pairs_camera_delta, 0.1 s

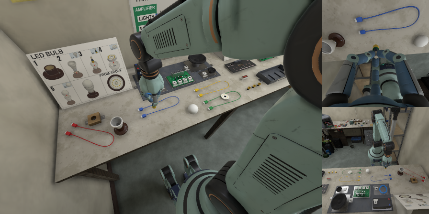R -34 -30 538, 1 56 83, 98 18 -14, 7, tips 0 -9 146, 11 6 146, -11 7 146. Base. Head -23 56. Camera 587, 0 -56 -83

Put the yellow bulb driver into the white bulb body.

position x=-51 y=+13 z=-14 rotation rx=-0.5 ry=-4.0 rz=-4.9 grip=-7 thumb thumb_x=+0 thumb_y=+8 thumb_z=-4 index index_x=-10 index_y=-6 index_z=-6 middle middle_x=+11 middle_y=-7 middle_z=-6 | head pan=+0.1 tilt=+0.0
